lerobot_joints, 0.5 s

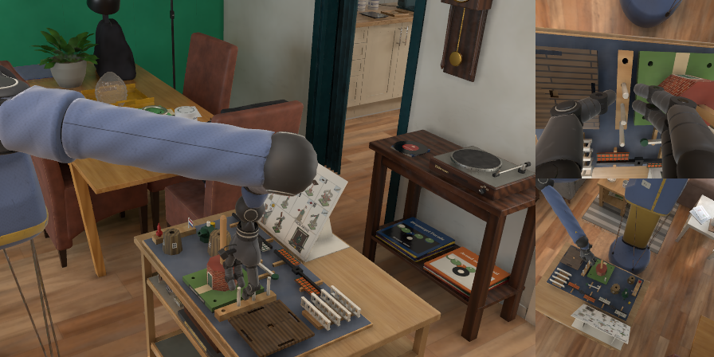R joints 86 48 -119 110 -59 -9 63, 631 -281 93, -3 6 -100, 7 100 6, 27, tips 0 -26 176, 15 24 178, -15 24 178. Torso joints 920. Base. Camera -174 -1420 1126, 55 71 -44, 80 -60 4
{"j1.pos": 86.4, "j2.pos": 47.9, "j3.pos": -118.8, "j4.pos": 109.8, "j5.pos": -58.8, "j6.pos": -9.2, "j7.pos": 62.8, "grip.pos": 18, "thumb_x.pos": 0.0, "thumb_y.pos": -25.5, "thumb_z.pos": 176.1, "index_x.pos": 15.2, "index_y.pos": 24.3, "index_z.pos": 178.2, "middle_x.pos": -15.2, "middle_y.pos": 24.3, "middle_z.pos": 177.7, "t1.pos": 919.5, "forward.pos": 0.0, "left.pos": 0.0, "turn_left.pos": 0.0}

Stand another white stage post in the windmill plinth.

{"j1.pos": 86.4, "j2.pos": 47.9, "j3.pos": -118.8, "j4.pos": 109.8, "j5.pos": -58.7, "j6.pos": -9.2, "j7.pos": 62.8, "grip.pos": 6, "thumb_x.pos": 0.0, "thumb_y.pos": -16.0, "thumb_z.pos": 176.9, "index_x.pos": 15.2, "index_y.pos": 15.0, "index_z.pos": 178.2, "middle_x.pos": -15.2, "middle_y.pos": 14.9, "middle_z.pos": 178.5, "t1.pos": 919.5, "forward.pos": 0.0, "left.pos": 0.0, "turn_left.pos": 0.0}
